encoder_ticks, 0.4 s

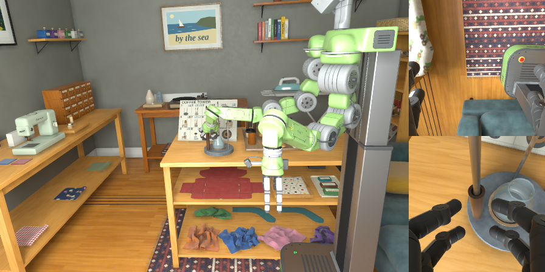R joints -4 16 47 32 106 102 -46, 644 -330 127, 22 -65 -73, -95 -31 0, 33, tips 19 -25 146, 18 25 146, -18 23 146, -18 -23 146. L joints 48 -25 85 58 72 -162 114, 325 475 174, 1 0 -100, 0 -100 0, 126, tips 18 74 147, 18 -74 147, -18 -74 147, -18 74 147. Torso joints 710. Base. Camera 394 1386 685, 15 -94 -31, -99 -14 -5
2004,2231,2586,2410,3259,3205,1525,33,19,-25,146,18,25,146,-18,23,146,-18,-23,146,2594,1761,3014,2705,2866,209,3346,126,18,74,147,18,-74,147,-18,-74,147,-18,74,147,710,0,0,2048

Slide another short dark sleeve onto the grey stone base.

1978,2172,2768,2430,3165,3381,1360,33,19,-25,146,18,25,146,-18,25,147,-18,-24,146,2593,1760,3014,2705,2866,210,3346,126,18,74,147,18,-74,147,-18,-74,147,-18,74,147,710,0,0,2048
